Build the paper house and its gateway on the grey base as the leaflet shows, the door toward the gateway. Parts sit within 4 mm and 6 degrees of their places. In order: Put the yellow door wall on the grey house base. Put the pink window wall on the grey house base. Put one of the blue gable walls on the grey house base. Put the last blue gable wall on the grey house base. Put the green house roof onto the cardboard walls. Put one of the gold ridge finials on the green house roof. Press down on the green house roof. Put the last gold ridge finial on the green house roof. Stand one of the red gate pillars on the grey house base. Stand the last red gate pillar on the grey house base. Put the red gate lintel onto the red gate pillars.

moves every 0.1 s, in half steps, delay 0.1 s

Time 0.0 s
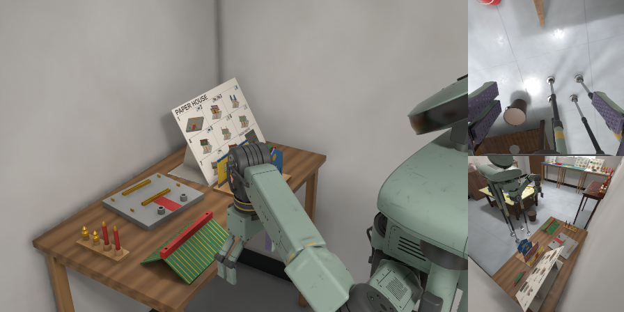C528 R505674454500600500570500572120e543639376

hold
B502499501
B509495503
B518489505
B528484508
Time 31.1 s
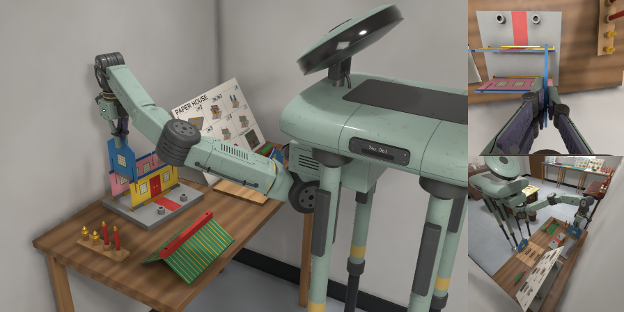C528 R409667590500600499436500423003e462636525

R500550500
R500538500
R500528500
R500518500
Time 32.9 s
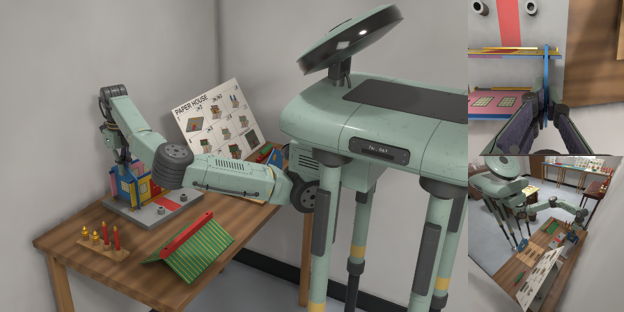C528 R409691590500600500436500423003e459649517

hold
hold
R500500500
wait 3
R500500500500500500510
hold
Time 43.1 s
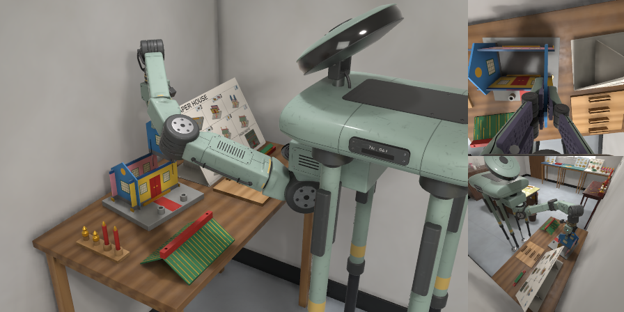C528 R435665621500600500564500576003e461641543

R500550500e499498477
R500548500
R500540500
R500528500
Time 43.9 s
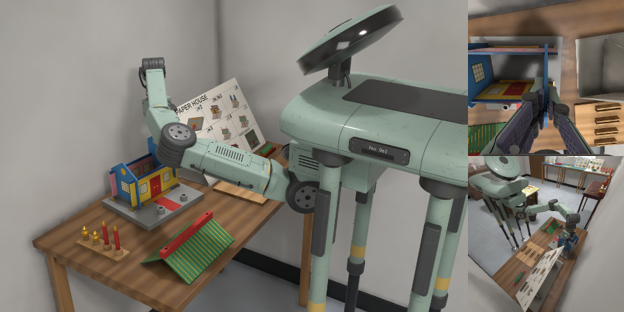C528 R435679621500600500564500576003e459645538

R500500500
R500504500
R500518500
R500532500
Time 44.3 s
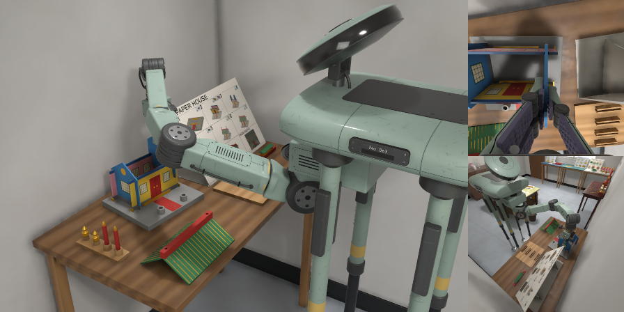C528 R435679621500600500564500576003e459645538

R500542500
R500544500
R500538500
R500526500
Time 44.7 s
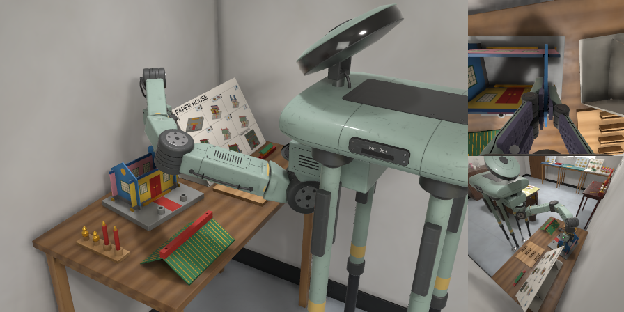C528 R434687621500600500564500577003e458649537

R500516500
R500512500
hold
hold
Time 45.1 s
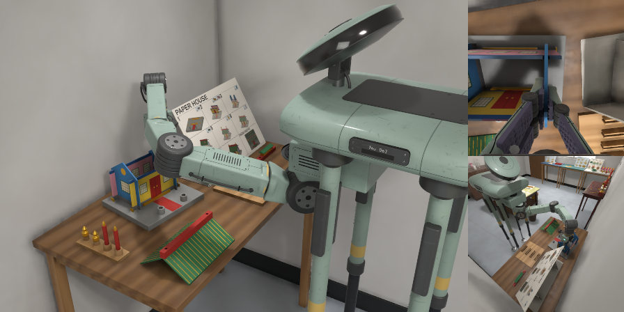C528 R435691621500600500564500576003e457651536

hold
R500504500500500500510
hold
hold
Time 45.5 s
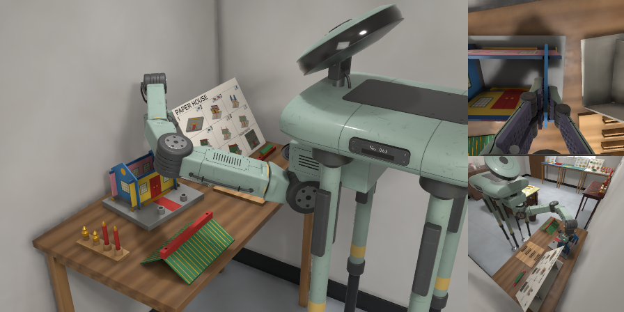C528 R435691621500600500564500576009e457651536

R500498500
R500484500500500500512
R500462500
R501434496
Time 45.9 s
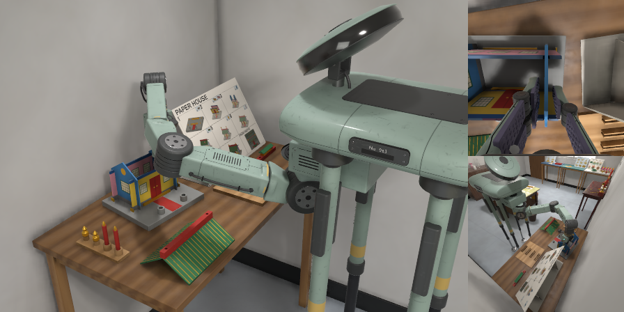C528 R434691621500600500564500577019e457650536

R503412492500496500500
R508424477500488500500
R515458454500474500500
R521498437500466500510
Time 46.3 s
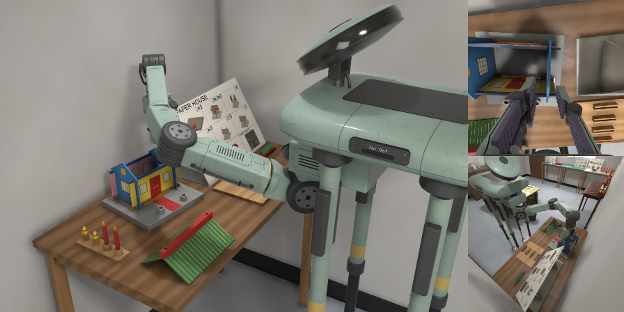C528 R436674618500600500560500580028e460643536

R521512431500462500500
R523520432501462498500
R523522432499460497500
R523522430499462497500
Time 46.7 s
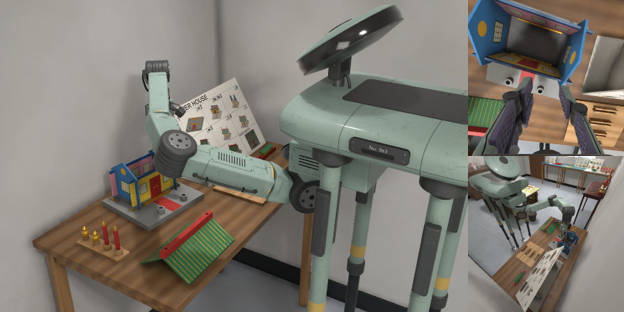C528 R440676605499600500540500592038e460642521

R523520432500462500500
R523522432500462500500
R523522430499460497500
R523520432499462497500
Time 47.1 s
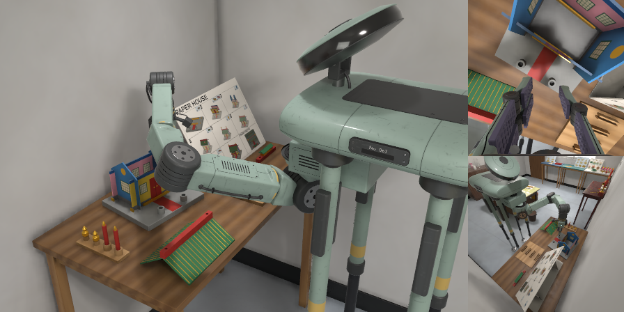C528 R445681589499600500509500600038e464643506

R522520434501462498500
R522520434501462498500
R521520431500462500500
R522520429498462499500
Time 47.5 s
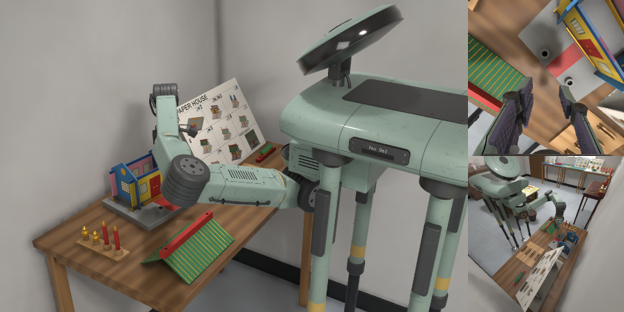C528 R449685575500600501482499598038e470644491

R523520432498462499500e544498437
R522520434501462498500e548500438
R522520434501464498500e552502439
R523520432501464498500
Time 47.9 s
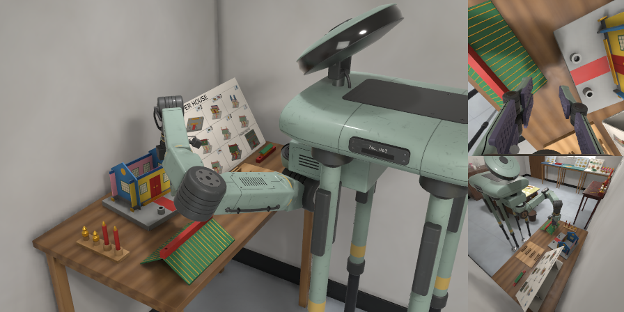C528 R454690561499600500455499590038e479645477

R523520432498462499500
R522520434498462499500
R523520432498462499500
R522518434500464500500
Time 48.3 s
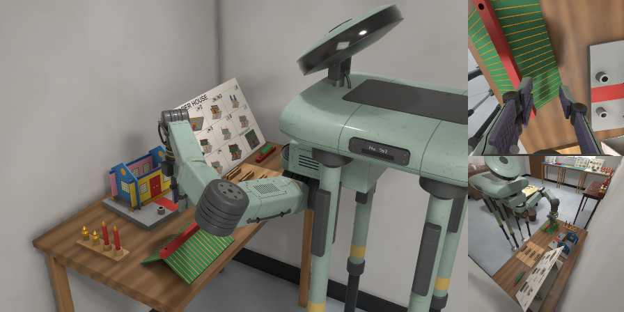C528 R458694548499600500435500576038e491646465

R522518435500464500500
R519518443501468498500
R515514456499476497500
R509508473498484499500
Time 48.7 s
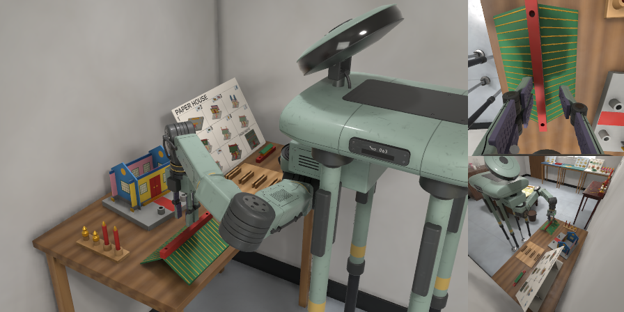C528 R463698534499600501417499556038e504648456

hold
hold
hold
R501524498500500500490
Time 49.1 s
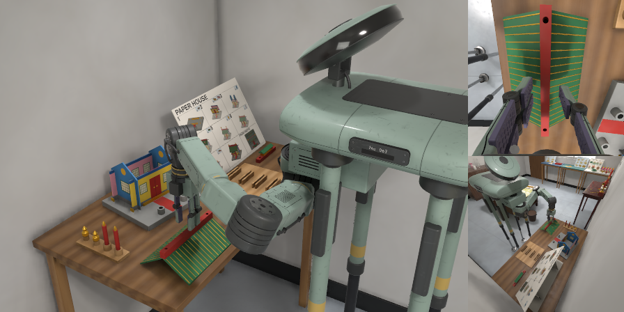C528 R464698532499600500415500552038e507649454

R501546496
R501554498
R500544500
R502526501
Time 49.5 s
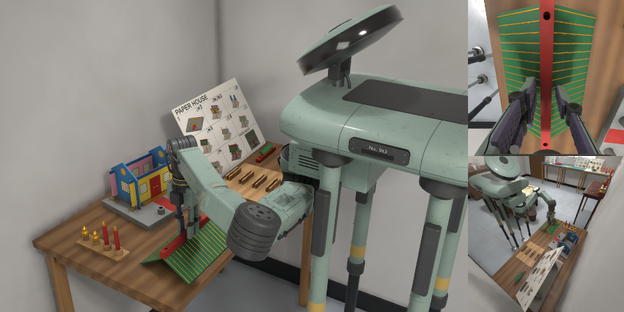C528 R464707532500600500415500552028e507652453

hold
R500500500
R500500500500500500484
hold
R500500500
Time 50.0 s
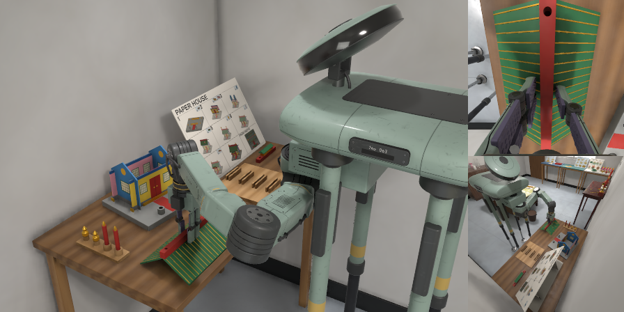C528 R464709532499600500415500552028e507654452

hold
hold
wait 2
R500500500500500500495
hold
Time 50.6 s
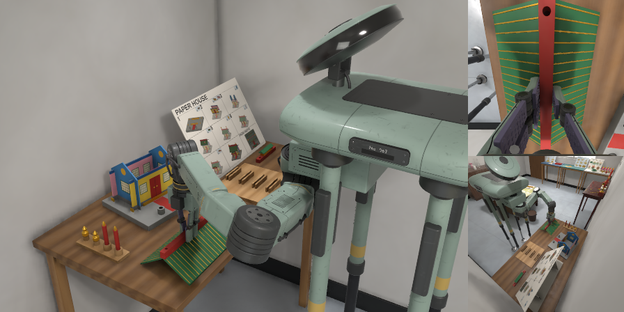C528 R464709532499600500415500552015e507654452

hold
hold
hold
R500478500
R497454503
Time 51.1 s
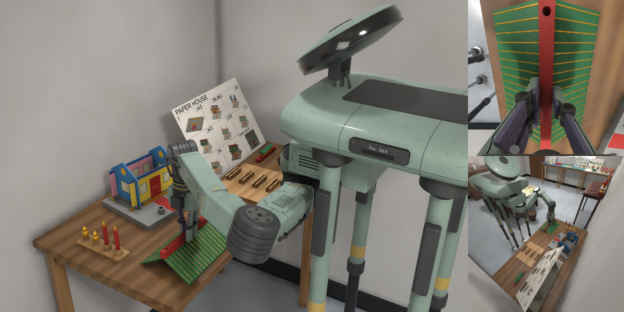C528 R464709532500600500415500552015e507654452

R492428512500502500500
R485412525
R473408542498502499500
R465414556498504499500
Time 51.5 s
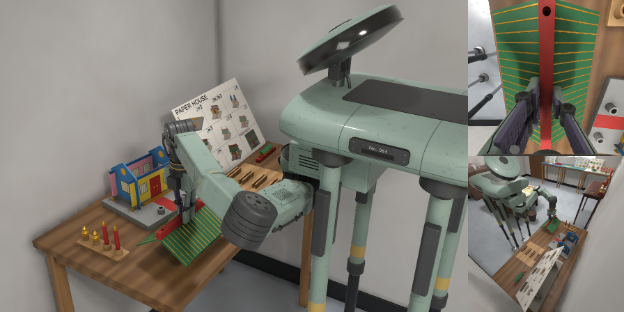C528 R462693535499600500415499553015e505647455

R454422569e438442566
R449434571499504502500e429466569
R445440577499506502500e418486576
R441448582499506502500e424486582
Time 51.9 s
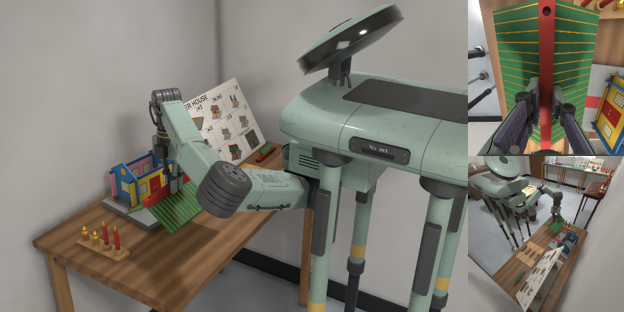C528 R454679547500600499416500555015e492637468

R441454582497506501500
R441456583499506504500
R440460585499506504500
R439464587499506504500
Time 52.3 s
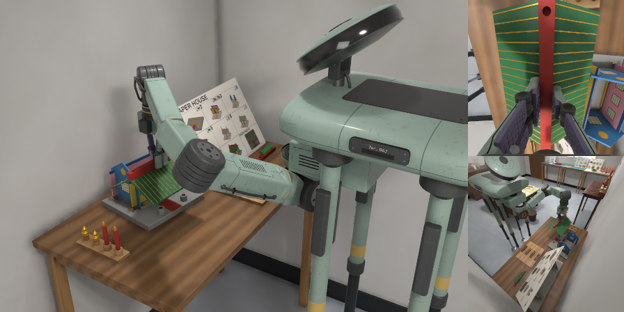C528 R442668564499600497419501558015e478632487

R442466590499506504500
R446472592499506504500
R450478599499506504500
R455490603499506504500
